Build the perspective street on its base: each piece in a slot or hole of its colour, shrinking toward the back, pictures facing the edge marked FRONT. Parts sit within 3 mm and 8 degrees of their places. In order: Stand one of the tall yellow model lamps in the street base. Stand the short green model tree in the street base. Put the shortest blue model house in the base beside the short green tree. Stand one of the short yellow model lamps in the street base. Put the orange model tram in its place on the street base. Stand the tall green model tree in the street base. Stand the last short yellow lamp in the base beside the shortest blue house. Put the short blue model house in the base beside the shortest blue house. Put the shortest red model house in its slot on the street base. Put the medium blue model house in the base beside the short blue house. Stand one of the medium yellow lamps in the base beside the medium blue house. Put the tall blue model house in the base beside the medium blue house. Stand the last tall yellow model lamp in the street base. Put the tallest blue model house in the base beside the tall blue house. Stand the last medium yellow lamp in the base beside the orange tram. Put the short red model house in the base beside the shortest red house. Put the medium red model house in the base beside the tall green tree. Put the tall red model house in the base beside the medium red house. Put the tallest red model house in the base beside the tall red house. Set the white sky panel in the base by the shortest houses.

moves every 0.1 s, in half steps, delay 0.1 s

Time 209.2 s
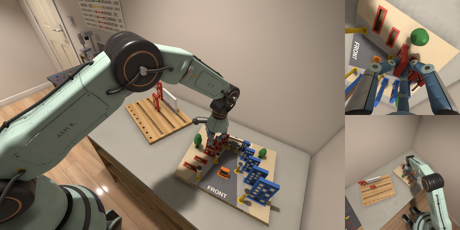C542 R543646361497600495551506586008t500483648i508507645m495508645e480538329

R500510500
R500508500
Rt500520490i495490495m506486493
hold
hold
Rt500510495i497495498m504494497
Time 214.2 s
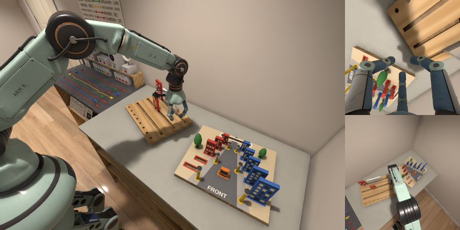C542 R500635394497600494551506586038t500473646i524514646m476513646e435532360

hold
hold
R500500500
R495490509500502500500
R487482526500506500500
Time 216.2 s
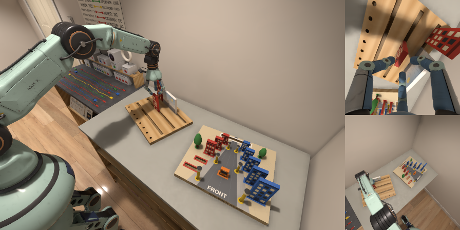C542 R472635448500600500584500554038t500473646i524514646m476513646e420543385

hold
hold
R500500500
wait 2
R500514500
R502528499
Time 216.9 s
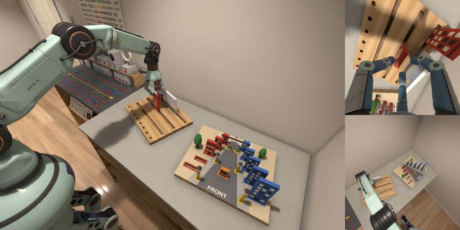C542 R472636449500600500584500554038t500473646i524514646m476513646e420543385

R503534500
R500530500
R500524500
R500514500
R500506500
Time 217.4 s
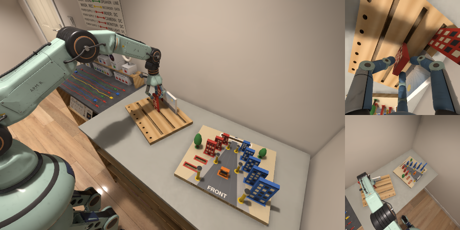C542 R472643448500600500584500554038t500473646i524514646m476513646e421547387

hold
hold
Rt500506500i496497500m504498500
Rt500512500i490494500m510495500
Rt500512500m510495500
Rt500510500i490494500m510494500
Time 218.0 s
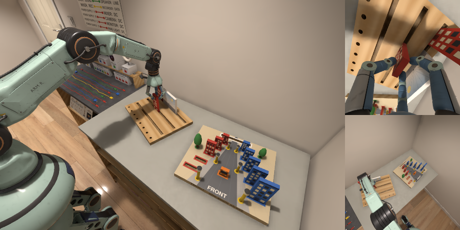C542 R472644449500600500584500554029t500479647i520512646m480511646e421548387

Rt500502499i498498499m502498499
Rt500506495i494495495m506495495
Rt500512493i489491492m511491492
Rt500513493i489491492m511491492
R500496500t500514493i491491494m508491494
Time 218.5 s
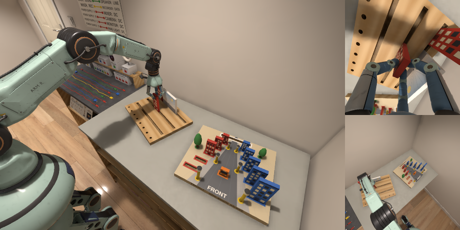C542 R472644448500600500584500554014t500483646i511509644m489509645e421548387

R500482500i495491496m505491496
R503462497t500513494i496491497m504491497
R512440483500498500500i497490497m503490497
R524426463500494500500
R541424436500490500500
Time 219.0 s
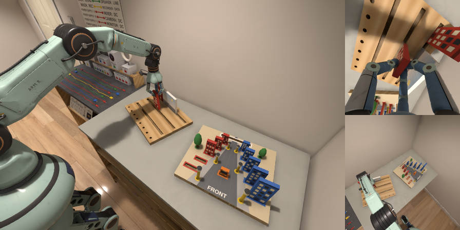C542 R473638448500600500584500555011t500483646i508508643m492508643e421543385

R554432415498488501500
R561442404497488503500t500515493i498490497m502490497
R563450400498486501500
R564456399498486501500t500514493i492493494m508493494
R564460399498486501500
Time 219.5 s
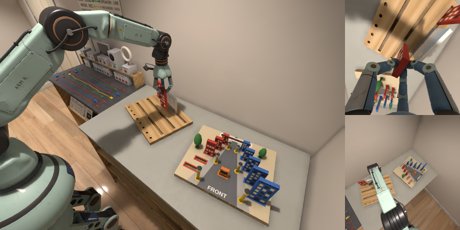C542 R488619424499600500577501564011t500482647i509507644m491507644e424530371

R566464397498486501500
R566466397497486500500
R566472397497484500500
R566476395498484501500
R568484393497486503500
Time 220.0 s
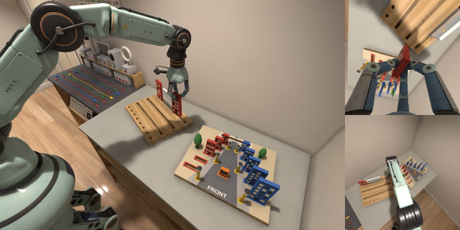C542 R506609396499600499567502574009t500483646i507508643m493508643e431527357

R568494393497486500500
R566510397497486500500
R564526399497486500500
R559554408498486501500
R551576420500488500500
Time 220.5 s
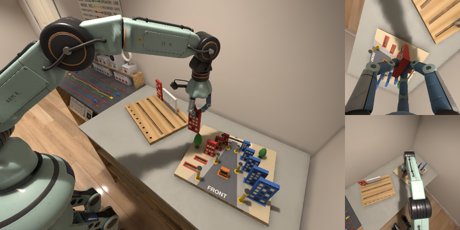C542 R522608370498600497557504582009t500483646i507508643m493508643e442535345

R535594445499492498500
R520600468
R509582485499498498500
R502552496
R500526500
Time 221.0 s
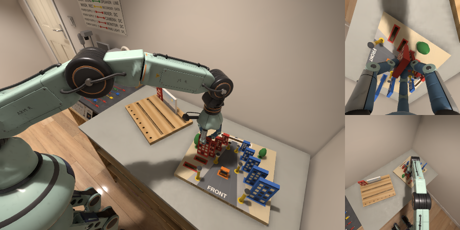C542 R532631353497600496551505586009t500483646i507508643m493508643e451549340

R500510500
R500502500
hold
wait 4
R500500500
R497502500498500501500
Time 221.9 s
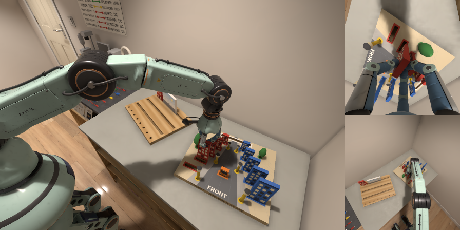C542 R533637353498600496550504586009t500483646i507508643m493508643e452551340

R496504498
R496506498498500501500
R496506498497500503500
R497508500
R497510500498498501500
